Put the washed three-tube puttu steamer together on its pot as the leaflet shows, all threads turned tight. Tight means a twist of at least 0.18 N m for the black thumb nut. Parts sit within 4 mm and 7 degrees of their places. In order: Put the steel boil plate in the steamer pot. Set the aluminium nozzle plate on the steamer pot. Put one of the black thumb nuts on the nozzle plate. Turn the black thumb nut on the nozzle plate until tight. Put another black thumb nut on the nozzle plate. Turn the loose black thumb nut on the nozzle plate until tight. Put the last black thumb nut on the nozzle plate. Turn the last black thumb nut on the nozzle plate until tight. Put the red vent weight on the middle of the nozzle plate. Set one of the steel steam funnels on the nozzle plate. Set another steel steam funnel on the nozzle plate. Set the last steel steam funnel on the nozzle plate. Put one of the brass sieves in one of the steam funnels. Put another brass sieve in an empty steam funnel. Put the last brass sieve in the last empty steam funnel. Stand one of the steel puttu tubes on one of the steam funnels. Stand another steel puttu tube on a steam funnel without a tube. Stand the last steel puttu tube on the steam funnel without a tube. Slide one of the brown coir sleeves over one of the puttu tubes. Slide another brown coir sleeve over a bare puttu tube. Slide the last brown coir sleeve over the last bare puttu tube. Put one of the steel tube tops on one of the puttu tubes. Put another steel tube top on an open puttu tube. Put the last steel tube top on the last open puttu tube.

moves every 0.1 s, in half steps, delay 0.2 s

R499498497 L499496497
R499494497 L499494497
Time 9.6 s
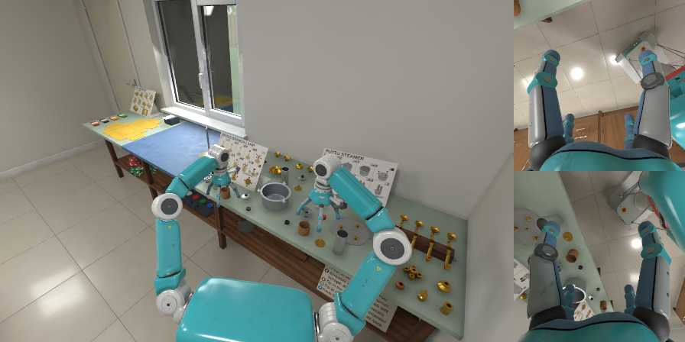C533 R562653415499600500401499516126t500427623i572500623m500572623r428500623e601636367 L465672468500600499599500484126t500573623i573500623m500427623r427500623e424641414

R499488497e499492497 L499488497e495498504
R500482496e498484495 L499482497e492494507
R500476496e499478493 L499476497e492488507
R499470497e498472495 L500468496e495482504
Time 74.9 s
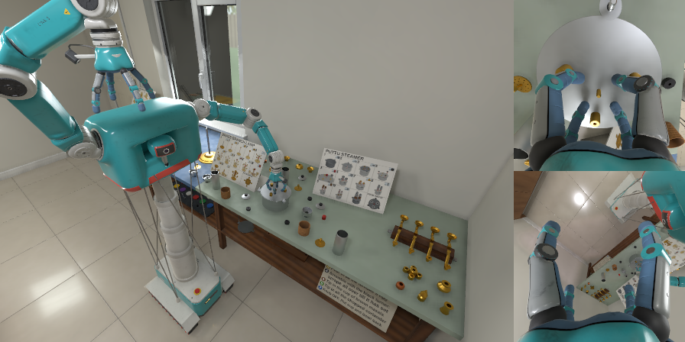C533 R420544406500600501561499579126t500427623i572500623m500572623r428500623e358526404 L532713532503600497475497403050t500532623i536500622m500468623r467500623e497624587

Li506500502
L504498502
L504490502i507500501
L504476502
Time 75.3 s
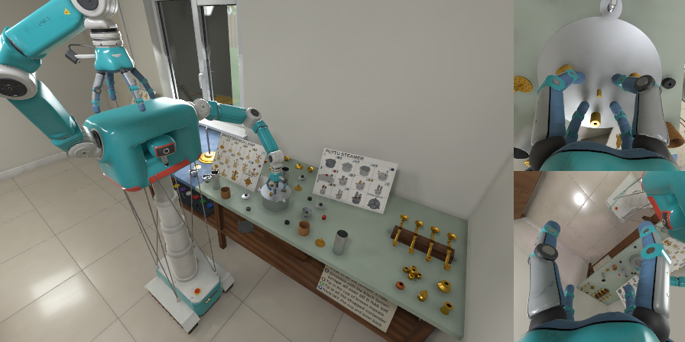C533 R420544406500600501561499579126t500427623i572500623m500572623r428500623e358526404 L533713532503600497475497403051t500532623i535500623m500468623r467500623e497624587

L496462498
L485450494i504500500
L460450485502498501500i496500499
L432456475i492500499
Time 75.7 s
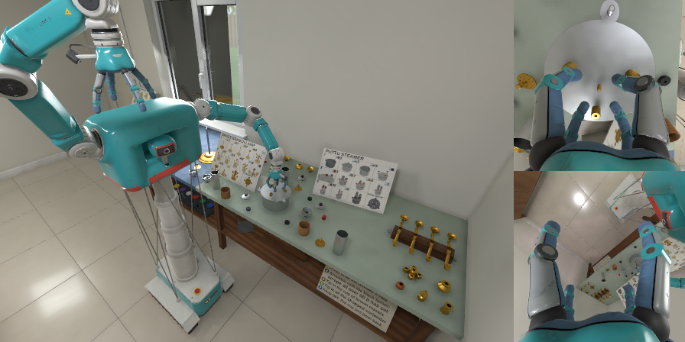C533 R421544406500600501561499579126t500427623i572500623m500572623r428500623e358526404 L532708532503600497476498403051t500532623i541500624m500468623r467500623e498621589

L412466466501496503500i491500499
L403476461501494503500
L406488463
L419500470499496502500
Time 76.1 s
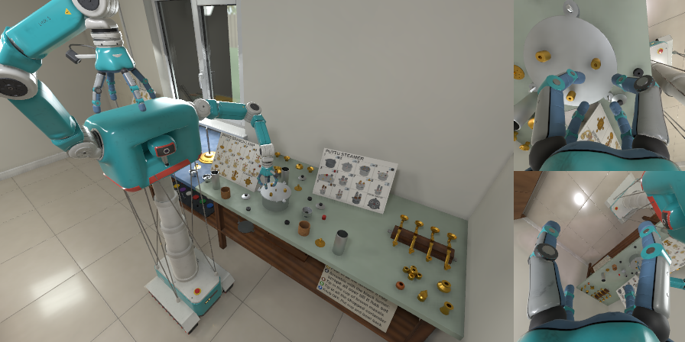C533 R421544406500600501561499579126t500427623i572500623m500572623r428500623e358526404 L517699526502600498478498402051t500532623i534500623m500468623r467500623e498617591

L432516475501494503500
L440534477
L449556481502498501500
L459574487502496501500
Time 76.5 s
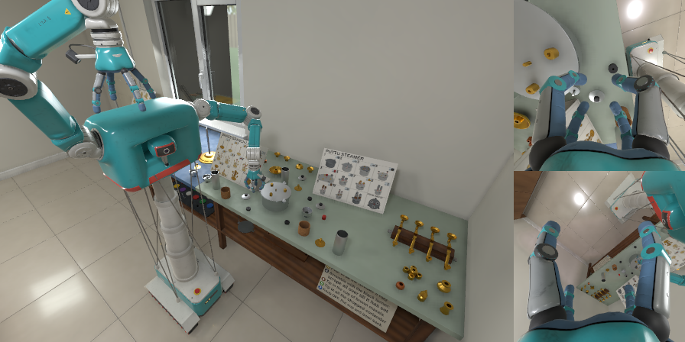C533 R421544406500600501561499579126t500427623i572500623m500572623r428500623e358526404 L500701519501600499481499402051t500532623i532500623m500468623r467500623e497622589

L472578492
L485572494
L492556498499500502500
L496536500
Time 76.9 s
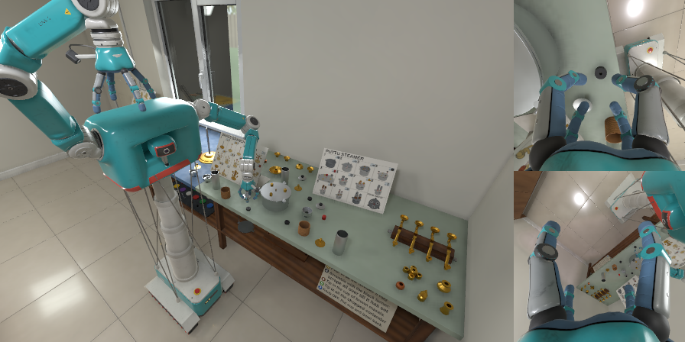C533 R421544406500600501561499579126t500427623i572500623m500572623r428500623e358526404 L492717516501600500483500401051t500532623i532500623m500468623r467500623e495634584

L499518502
L500506500
hold
hold
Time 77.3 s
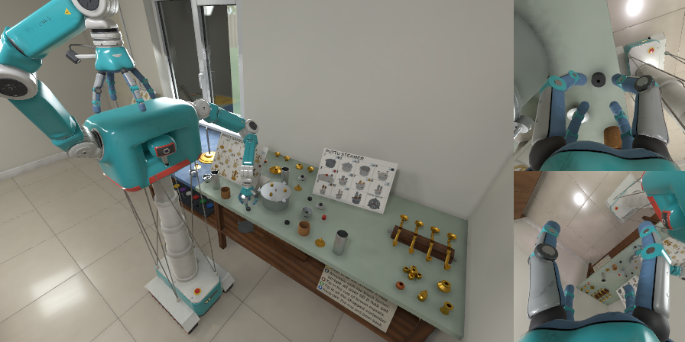C533 R421544406500600501561499579126t500427623i572500623m500572623r428500623e358526404 L491725516500600500483500401051t500532623i532500623m500468623r467500623e493639581

L499506502t500497500i497500500m500503500r503500500
L500518504501500498500t500497499i495500499m500505499r506500499
L499528506t500498500i497500500m500503500r503500500
L498534504t500496500i495500499m500505499r506500499
L497538501t500501500i501500500m500499500r500500501
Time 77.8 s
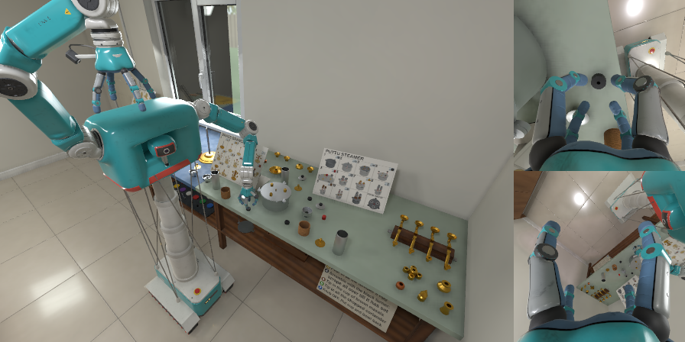C533 R421544406500600501561499579126t500427623i572500623m500572623r428500623e358526404 L491727516500600500483500401047t500530623i530500623m500470623r470500623e492641581

L499534502t500501500r499500500
L499520502i502500501m500498501
L499506502
hold
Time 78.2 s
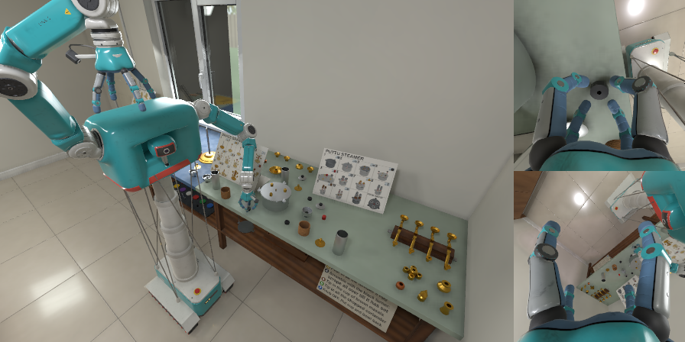C533 R421544406500600501561499579126t500427623i572500623m500572623r428500623e358526404 L491735516500600500483500401044t500529623i529500622m500471622r472500623e490645579

hold
L499496497t500497500i496500500m500504500r504500500
Lt500496500i495500500m500505500
Li495500500m500505500r504500500
Lt500496500i495500500m500505500r505500500
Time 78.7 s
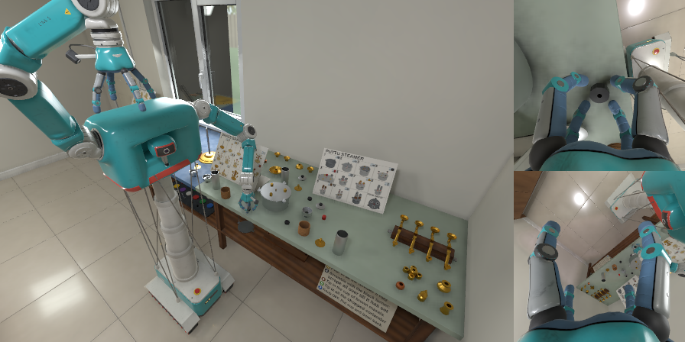C533 R421544406500600501561499579126t500427623i572500623m500572623r428500623e358526404 L491736516500600500483500401045t500529623i529500623m500471623r472500623e490645579

Lt500496500i495500500m500505500
Lt500496500i495500500m500505500r505500500
Lt500496500i494500500m500506500r505500500
Lt500496500i494500500m500506500r505500500
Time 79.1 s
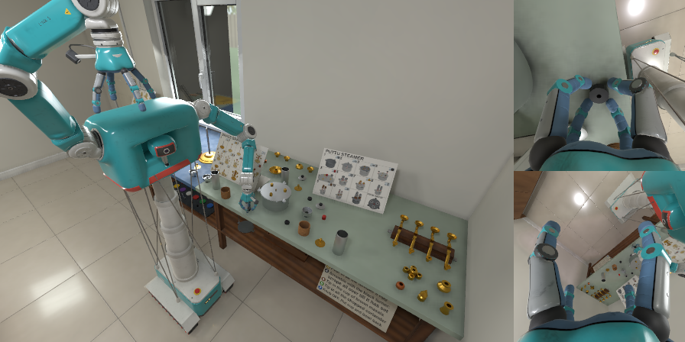C533 R421544406500600501561499579126t500427623i572500623m500572623r428500623e358526404 L491736516500600500483500401033t500524623i523500623m500477623r477500623e490645579

Lt500496500i494500499m500506499r505500500
Lt500496500i494500499m500506499r505500500
Lt500499500i498500499m500502499r501500499
L500494500t500495497i490500495m500510495r510500495
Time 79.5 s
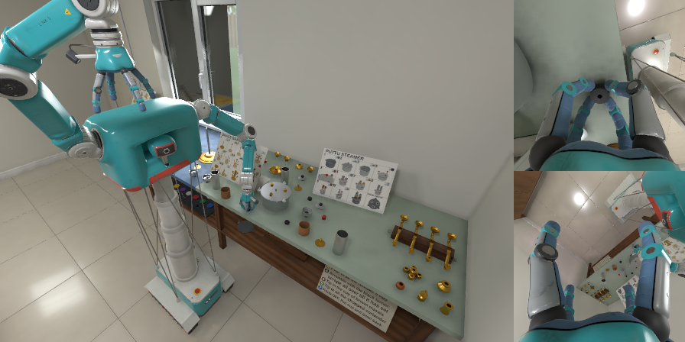C533 R421544406500600501561499579126t500427623i572500623m500572623r428500623e358526404 L491736516500600500483500401023t500519623i518500624m500482624r481500623e490645579

L500482500t500489494i481500490m500518490r518500490e509488500
L500468500500494500500t500485492i476500486m500524486r523500487
L500450500500472500500m500523487
L499436502500448500500m500522487
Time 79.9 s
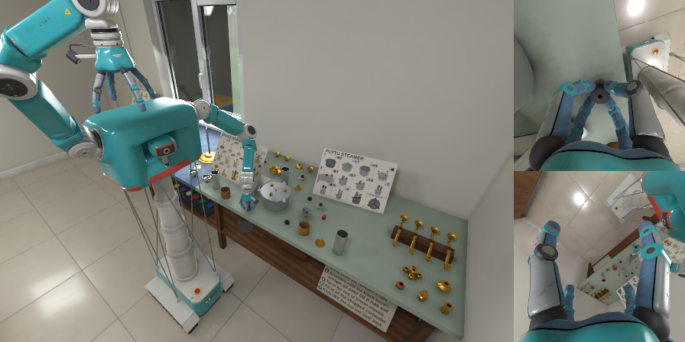C533 R421544406500600501561499579126t500427623i572500623m500572623r428500623e358526404 L491735516500600500483500401020t500518622i516500623m500484623r483500623e490644579

L499438502502428501500
L500446500500414500500
L501454503500408500500
L503460504500408500500
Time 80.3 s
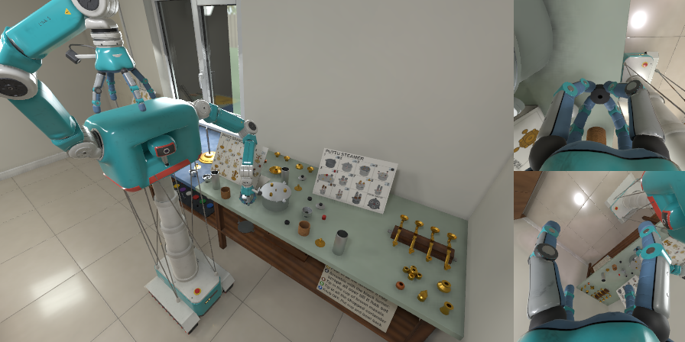C533 R421544406500600501561499579126t500427623i572500623m500572623r428500623e358526404 L491723516500600500519500402019t500517622i516500623m500485623r483500623e491641583

L503462504500408500500
L504464505500408500500
L508466506500408500500
L509468509500408500500
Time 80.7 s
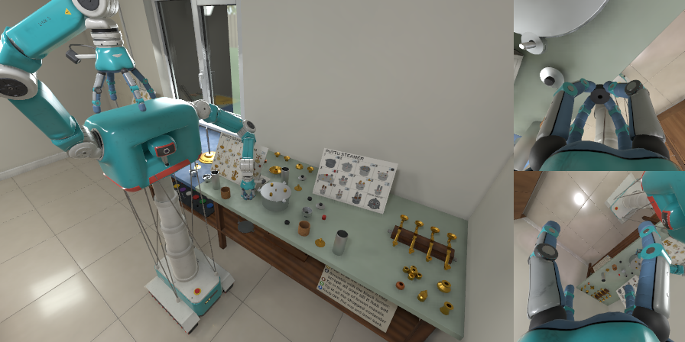C533 R421544406500600501561499579126t500427623i572500623m500572623r428500623e358526404 L492714517500600501578500437019t500517622i516500623m500485623r483500623e488642587

L510470510500408500500e489506512
L512470511500408500500
L515472515500408500500
L518474517500406500500
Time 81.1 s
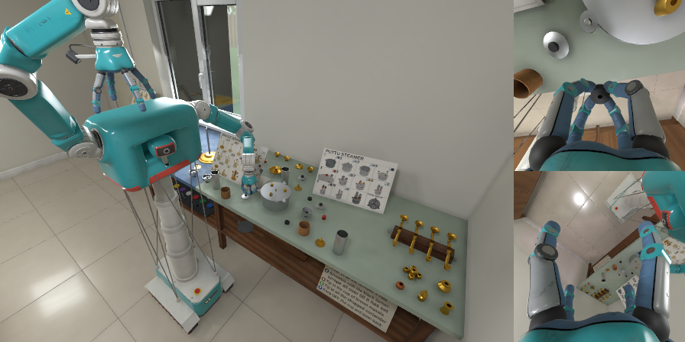C533 R421544406500600501561499579126t500427623i572500623m500572623r428500623e358526404 L494707518500600501600500502019t500517622i516500623m500485623r483500623e485644590

L522476519500408500500
L524476522500408500500
L531478530500408500500
L537482533501414498500
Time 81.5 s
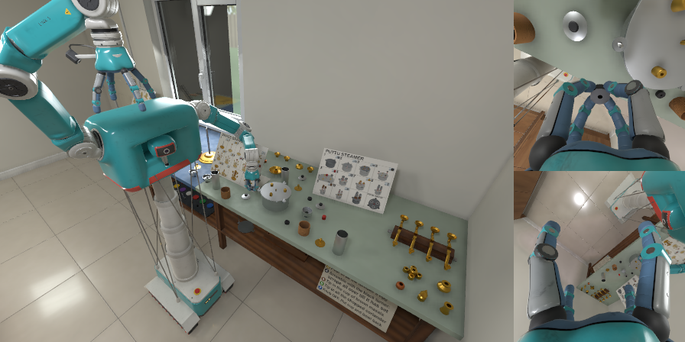C533 R421544406500600501561499579126t500427623i572500623m500572623r428500623e358526404 L498701522500600500575500566019t500517622i516500623m500485623r483500623e482646592

L538494534501438498500
L535506532500462500500
L523514521500484500500
L509516509
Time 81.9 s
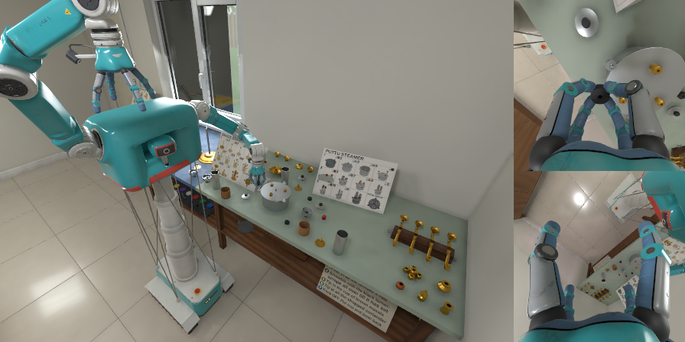C533 R421544406500600501561499579126t500427623i572500623m500572623r428500623e358526404 L506698529500600501523499597019t500517622i516500623m500485623r483500623e478647595

L501512503501500498500
hold
hold
hold
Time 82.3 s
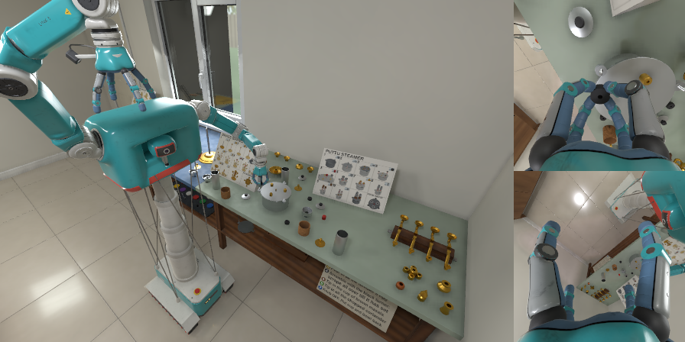C533 R421544406500600501561499579126t500427623i572500623m500572623r428500623e358526404 L509702531500600501516499599019t500517622i516500623m500485623r483500622e477648596

L496502507
L492506514
L492508514
L494512511
L496516507
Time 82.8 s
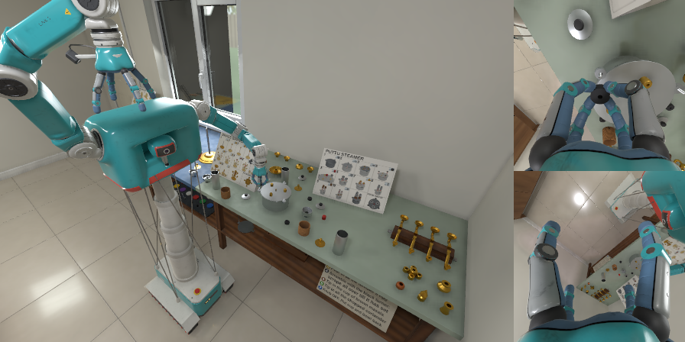C533 R421544406500600501561499579126t500427623i572500623m500572623r428500623e358526404 L509703533500600501516499599019t500517622i516500623m500485623r483500623e476648597

L496518503
L497516501
L499514502
L500514500
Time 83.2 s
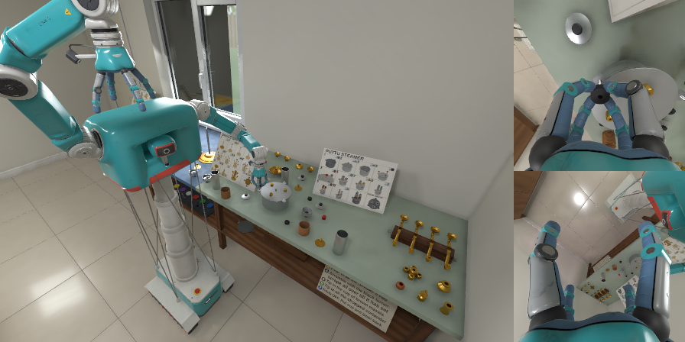C533 R421544406500600501561499579126t500427623i572500623m500572623r428500623e358526404 L508707534500600501516499599019t500517622i516500623m500485623r483500622e474649598

L500516500
hold
hold
L498498499
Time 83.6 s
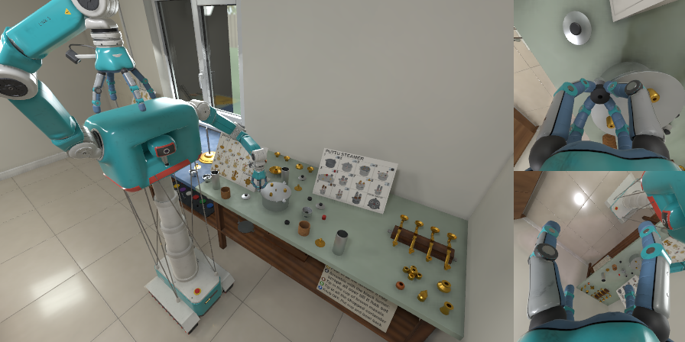C533 R421544406500600501561499579126t500427623i572500623m500572623r428500623e358526404 L508711534500600501516499599019t500517622i516500623m500485623r483500622e473650598

hold
Lm500521488
hold
L499502502
L499508502
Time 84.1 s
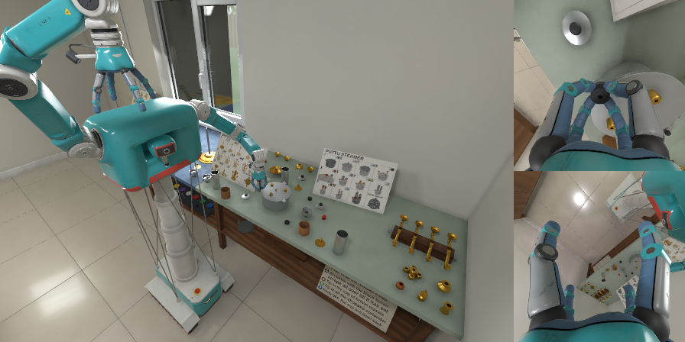C533 R421544406500600501561499579126t500427623i572500623m500572623r428500623e358526404 L508711534500600501516499599019t500517622i516500623m500485623r483500622e473650597

L500510500
L500506500
hold
hold
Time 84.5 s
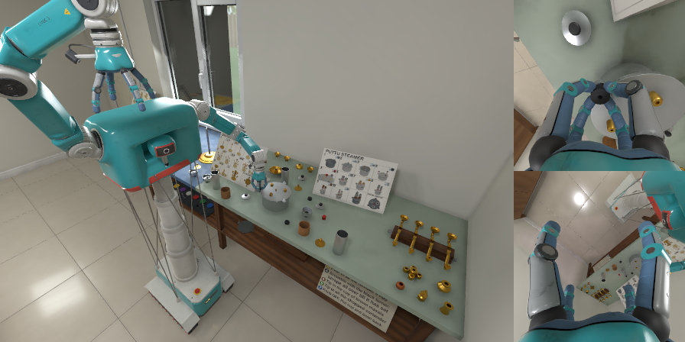C533 R420544406500600501561499579126t500427623i572500623m500572623r428500623e358526404 L508712534500600501516499599019t500517622i516500623m500485623r483500622e473650597

L500506500500550500500
L500504500500598500500
L500504500500616500500
L500504500500618500500
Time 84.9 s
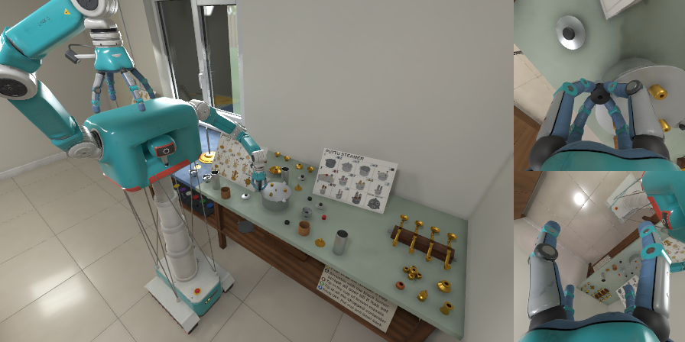C533 R420544406500600501561499579126t500427623i572500623m500572623r428500623e358526404 L508712534501600501540499592019t500517622i516500623m500485622r483500622e474649598

L500504500500618500500
L500504500500618500500
L501504498500620500500
L501504498500620500500
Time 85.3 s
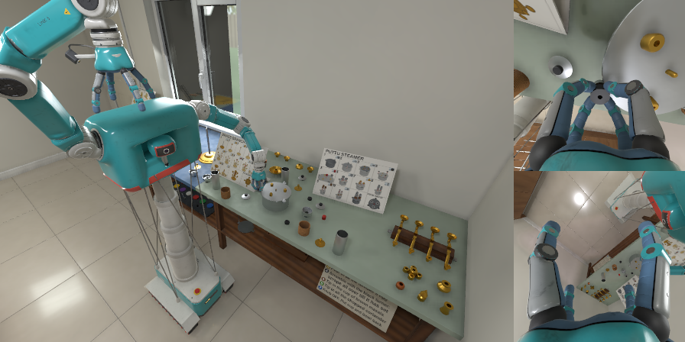C533 R420544406500600501561499579126t500427623i572500623m500572623r428500623e358526404 L508712535501600500596499528019t500517622i516500623m500485622r483500622e481640600

L501504498500618500500
L501504498500618500500
L501504498498620499500
L501504498498620499500
